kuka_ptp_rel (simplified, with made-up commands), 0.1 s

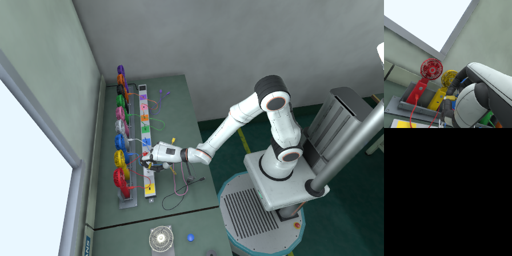R joints 11 19 134 26 -59 16, 689 -131 150, 62 -16 -77, 70 -31 64, 0, tips 24 53 154, 27 81 156, 9 65 89, -14 61 79, -32 59 72. Torso joints 479. Base. Camera 615 476 1137, -15 -62 -77, -97 25 -1

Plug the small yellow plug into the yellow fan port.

PTP_REL {A1 1.91, A2 -0.33, A3 0.52, A4 -6.81, A5 -0.22, A6 1.43}
